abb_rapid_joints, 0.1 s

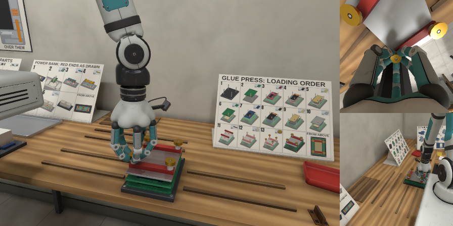R joints 62 22 138 1 19 121, 218 -300 94, 0 0 -100, -100 7 0, 21, tips 0 -19 146, 17 -6 145, 10 15 145, -11 15 146, -18 -6 145. Torso joints 737. Base. Camera -199 -474 361, 93 19 -32, 21 -98 4
MoveAbsJ [62.4,22.4,138.5,0.5,19.3,121.2], vmax, fine, tool0;
g_MoveTo 20.9;
Set_thumb [0.0,-18.9,145.6];
Set_index [16.5,-5.9,145.0];
Set_middle [9.9,14.5,145.2];
Set_ring [-11.3,15.1,145.9];
Set_little [-18.0,-6.1,145.3];
Set_torso [736.9];
Set_base [0.0,0.0,0.0];

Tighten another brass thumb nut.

MoveAbsJ [62.3,22.3,138.6,0.0,19.2,146.8], vmax, fine, tool0;
g_MoveTo 6.6;
Set_thumb [0.0,-13.9,143.2];
Set_index [11.0,-2.9,142.0];
Set_middle [6.4,9.1,142.3];
Set_ring [-7.8,8.6,142.4];
Set_little [-12.0,-4.1,142.3];
Set_base [0.0,0.1,0.0];
